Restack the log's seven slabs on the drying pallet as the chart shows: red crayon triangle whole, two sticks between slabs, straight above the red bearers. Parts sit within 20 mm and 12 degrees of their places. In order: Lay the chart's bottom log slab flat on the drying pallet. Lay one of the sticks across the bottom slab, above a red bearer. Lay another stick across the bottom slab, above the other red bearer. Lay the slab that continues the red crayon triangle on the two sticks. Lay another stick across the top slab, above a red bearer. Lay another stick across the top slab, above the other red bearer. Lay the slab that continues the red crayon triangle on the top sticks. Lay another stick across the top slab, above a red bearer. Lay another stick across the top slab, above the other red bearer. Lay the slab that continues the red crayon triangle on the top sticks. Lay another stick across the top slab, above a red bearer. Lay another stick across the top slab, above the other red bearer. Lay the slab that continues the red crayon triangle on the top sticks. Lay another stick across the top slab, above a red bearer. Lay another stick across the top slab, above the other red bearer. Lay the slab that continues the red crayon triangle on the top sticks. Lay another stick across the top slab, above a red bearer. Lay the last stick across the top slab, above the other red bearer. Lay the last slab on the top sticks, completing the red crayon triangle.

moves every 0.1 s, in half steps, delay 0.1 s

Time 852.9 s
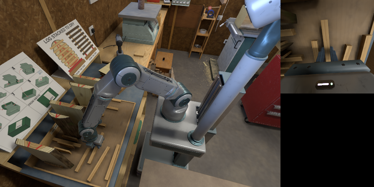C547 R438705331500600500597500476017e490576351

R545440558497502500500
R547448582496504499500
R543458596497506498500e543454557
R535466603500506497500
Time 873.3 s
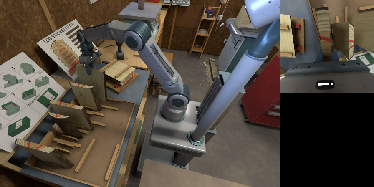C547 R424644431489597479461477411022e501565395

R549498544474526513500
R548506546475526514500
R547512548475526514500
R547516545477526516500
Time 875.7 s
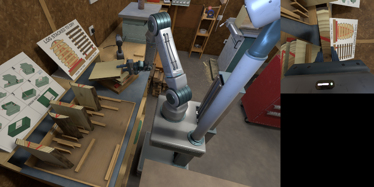C547 R462660463402515513485401501022e525567430

R529512535503534519500
R528512537503534517500
R527512538504534515500
R522516538505534513500
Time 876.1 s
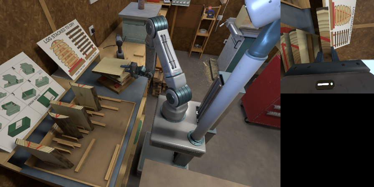C547 R468664472408505539495400501022e523574436

R519518535505534511500
R514520525503526507500
R510518514502516504500
R505510503502506504500
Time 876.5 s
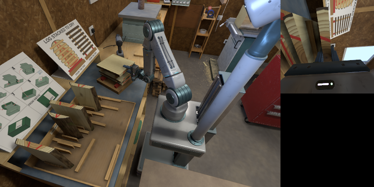C547 R471669477418502557498400501022e520579440

hold
hold
hold
R500496500503500507500
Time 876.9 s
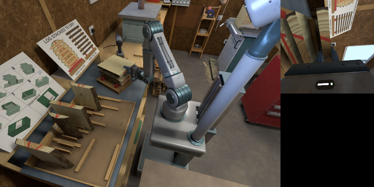C547 R472669477418503557498400501022e520580441

R500496500504500508500
R501498498
R505502496
R508506496504500505500
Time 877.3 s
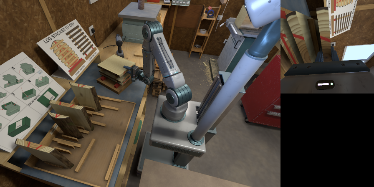C547 R472670477418501557499400501022e519581442

R504508498
R499510502
R494508501
R496506502
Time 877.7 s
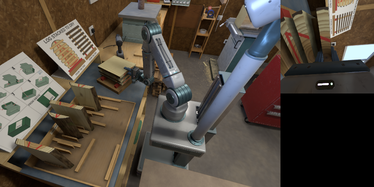C547 R472673477418501557499400500022e518585444

R499504502
R500504500502500501510
R500502500500500500506
hold
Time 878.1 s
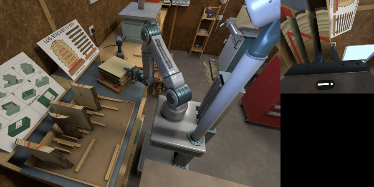C547 R472674477418500557499400499028e518586445

hold
R516500501
R542498503
R567500505
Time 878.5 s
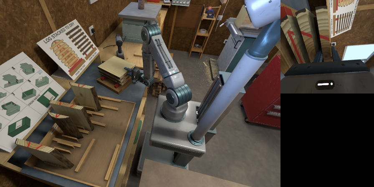C547 R476674478418500557500400500028e519586446

R582500509e558502529
R574498510495494497510e576486521
R554492511487486491500e565462494
R529490503483480483500
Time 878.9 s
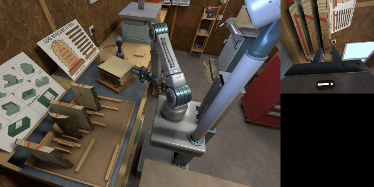C547 R491673480416505553497400504038e532583449

R507488493479478478500
R494488484478478475500
R487486476478480472500
R481486467478482472500
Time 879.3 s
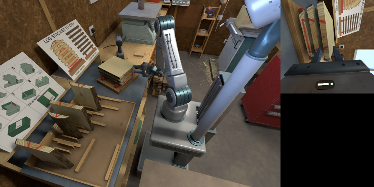C547 R491671477411527537478404518038e535569436

R480486459478482472500
R477488452477484470500
R475486446479486468500
R473486437480486469500
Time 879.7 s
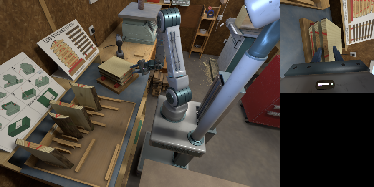C547 R486668467417551521455415529038e536557419

R473488430481486467500
R471492426482488466500
R468492417485488465500
R467496411487490466500
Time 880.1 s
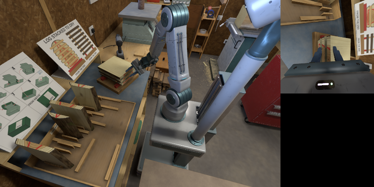C547 R479666451430571506434433533038e539550403

R471498409489492468500
R471502409489492470500
R472506407492492473500
R474510408494494474500
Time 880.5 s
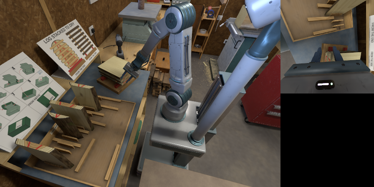C547 R473666432448585497419451533038e540547392

R476512405496496475500
R479514405498496479500
R480518403499496480500
R482520400498496482500
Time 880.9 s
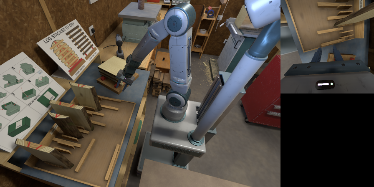C547 R468669411462592494411466531038e538547386

R486522395498498482500
R490526393500498483500
R491526391501498484500
R491528391500498486500
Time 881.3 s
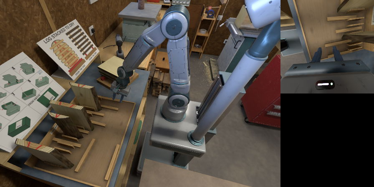C547 R465675388474596493407477529038e532548380

R494528391500498486500
R496528390502498487500
R498528391502498487500
R501530391501498488500
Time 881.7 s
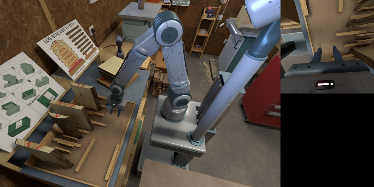C547 R463681364484599494405486527038e523551370

R501530394502498490500
R503530392504498491500
R502530389504498491500
R503530392501498491500
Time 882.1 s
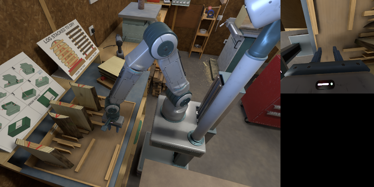C547 R463687341492600497404493525038e516556355

R504530393501498491500
R506528397503498492500
R506526401505498493500
R506522419503500495500
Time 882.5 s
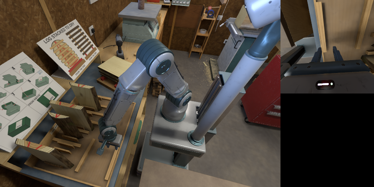C547 R464693318498600499403498524038e513563340

R504516442501500496500
R502510465
hold
hold
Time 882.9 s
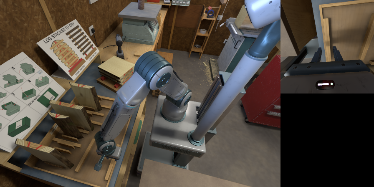C547 R465696310500600500403500524038e512567334

R499498502500500500500
hold
R500500500
R500508500
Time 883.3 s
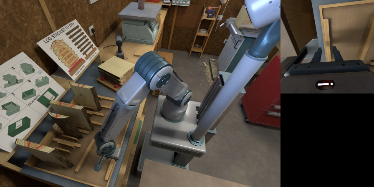C547 R465696310500600500403500524038e512567334

R497522498
R495534494
R495538494
R497534498
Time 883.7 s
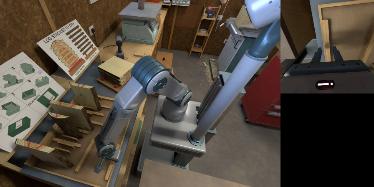C547 R464702309500600500403500524038e508571332

R500524500
R500516500
R500510500
hold
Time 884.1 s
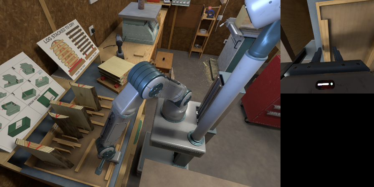C547 R464706309500600500403500524038e506573330

hold
R501500498500500500462
hold
R500502500
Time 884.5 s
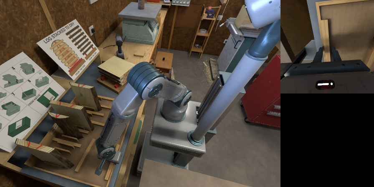C547 R464706308500600500403500524017e506573330

hold
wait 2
R500476503
R499448509498500499500
R496434537494502498500
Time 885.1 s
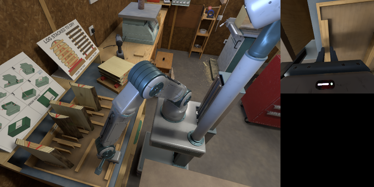C547 R464701309500600500403500524017e508570332

R493436569491502496500
R490446588489502495500
R491454596491504496500
R492462599494504498500
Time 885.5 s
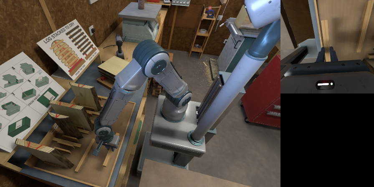C547 R462689326503600492403504526017e510561349

R492466602497504498500
R493468605498504499500
R493468605500504500500
R493468605501506498500
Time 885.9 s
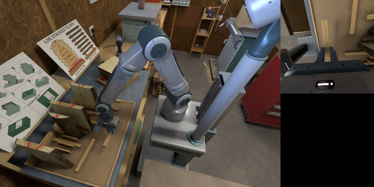C547 R461682348503600490404505528017e514556362

R493468605503506500500
R493470605504504501500
R494470606506504499500
R494470606506506499500
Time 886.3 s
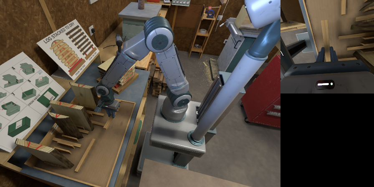C547 R459676371503600493405505532017e518553370

R491470606506506499500
R491470606507506500500
R489470607507506500500
R487474606507506500500
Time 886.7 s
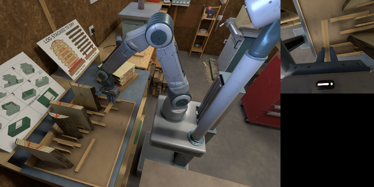C547 R458669394503600497407504537017e519552376

R484476606507506500500
R483476608508508499500
R481478607508508499500e477512533
R479482607506506499500
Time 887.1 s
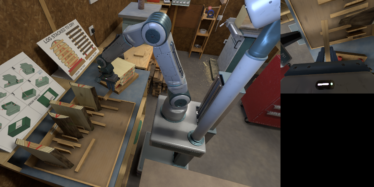C547 R454664417503600502409502542017e515554382

R476484608504506501500
R476484608504506501500
R477486606504506501500
R476490608504506501500
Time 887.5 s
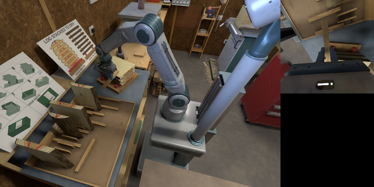C547 R450661440504600505411501545017e508559390

R473492608502508501500
R474492606502508501500
R476494608500506503500
R477496606500506503500
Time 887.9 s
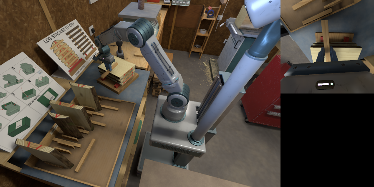C547 R444659463503600505413500550017e500567402

R476500608499506502500
R476502608498506503500
R477506606497506505500
R481514597497508505500
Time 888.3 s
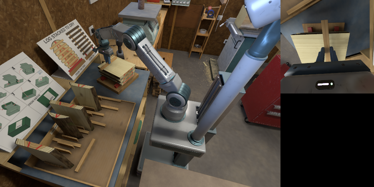C547 R439659486502600503416500554017e494581418

R481522582497506505500
R486526558496504502500
R491524538497504500500
R496514517
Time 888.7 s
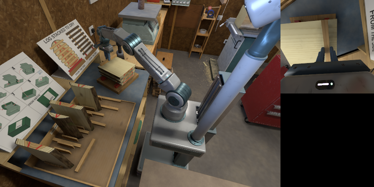C547 R437664499501600500418501557017e491597431

hold
hold
hold
R502510501
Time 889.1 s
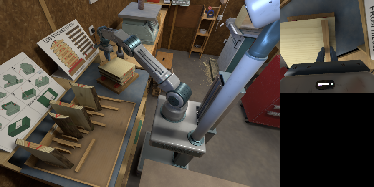C547 R436665500500600500418500557017e491597431

R502520501
R500520500
R500514500499500502517
hold
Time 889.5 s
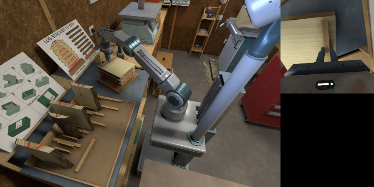C547 R436668500500600500418500557027e491598431

hold
hold
R500496500
R500474500
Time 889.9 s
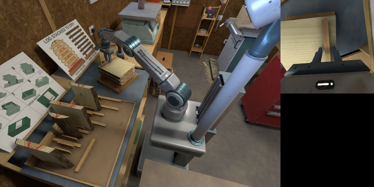C547 R437668500500600500418500557034e491598432

R500452497500498500504
R501450481502484501500
R501464467503470502500
R500480451502464504500
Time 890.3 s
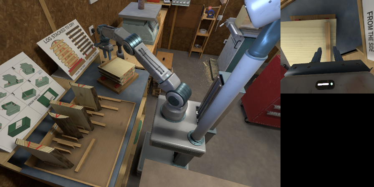C547 R437660496499600501412499548038e493591428

R500490444502462504500
R500498441500462503500
R499502438502460501500
R500506437502460501500
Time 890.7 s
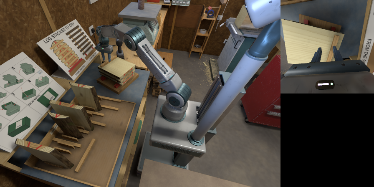C547 R436659484496600502402496521038e496580419

R502506435500460503500
R502508435499462502500
R500510437500462500500
R499514436500460500500
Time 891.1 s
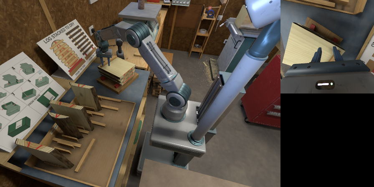C547 R437661470495600501400495492038e499573413

R502514435502460501500
R505518437502462501500
R504522439500462500500
R506528443498462499500
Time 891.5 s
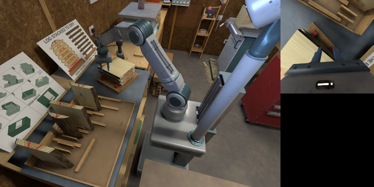C547 R437665457494600500407495464038e502568408

R508532447500460500500
R511536449500460500500
R510540451501462498500
R509544452501462498500
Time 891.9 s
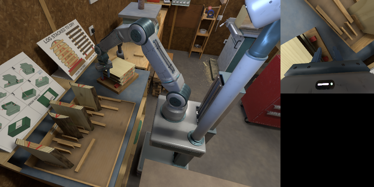C547 R439672446495600499421496438038e503566406

R511546454501462498500
R512544455501460498500
R513546458501460498500
R511548456500462497500
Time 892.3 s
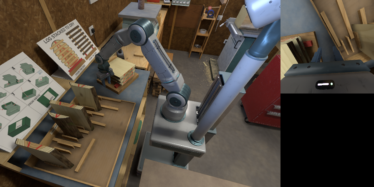C547 R441682436497600499443497418038e502567405

R511548456501462496500
R513546458502462497500
R513544460501464498500
R510534468501472498500
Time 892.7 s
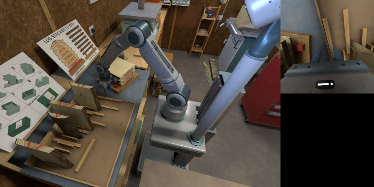C547 R444692427499600499467499406038e499569405

R506524477501480498500
R504512488500490500500
hold
R499500502
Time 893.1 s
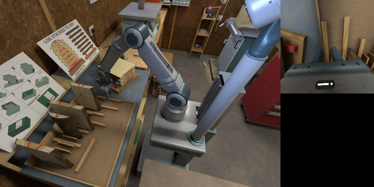C547 R444696424500600500476500403038e498570404

hold
R500502500
R502516504
R503530507
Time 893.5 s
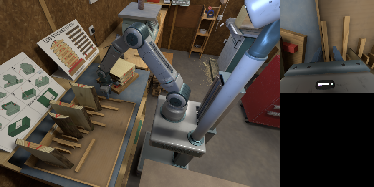C547 R444697424500600500476500403038e497571405

R501538506
R499538504
R500530503
R502520501
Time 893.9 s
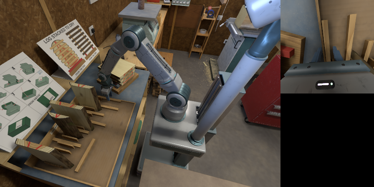C547 R444705426500600500476500403038e493575407

R500512500
R500508500
R500504500
hold
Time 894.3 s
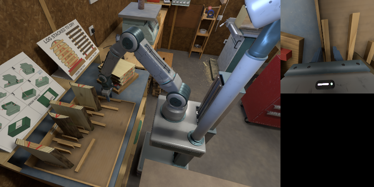C547 R444707426500600500476500403038e492576407

R500500500500500500462
R500500500
hold
hold
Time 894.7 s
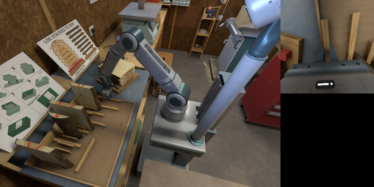C547 R445707426500600500476500403017e492576407

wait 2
R500474500
R500444500
R502422501500498500500
R507414505501492498500
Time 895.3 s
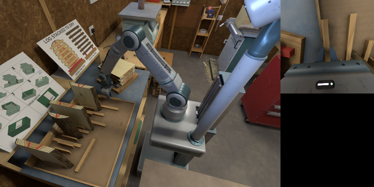C547 R445699426500600500476500403017e498571405

R514412515501480498500
R525412527501470496500
R532416537501464496500
R535422541500462497500
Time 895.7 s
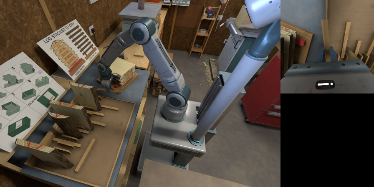C547 R448680430501600501492501400017e509562404

R537430548501462498500
R537438552500462500500
R533448557498462499500
R531458563498462499500
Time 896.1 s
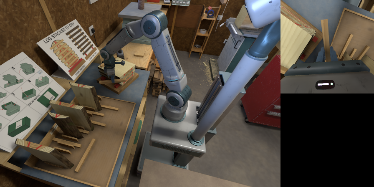C547 R456666440502600502521501402017e520557406

R528470571500462500500
R528480576499462502500
R525488579499462502500
R524496580499462502500
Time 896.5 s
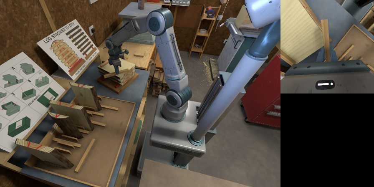C547 R463660455501600501547500412017e524557412

R523502579499462502500
R522508577500462500500
R519516570500462500500
R516520560499466502500
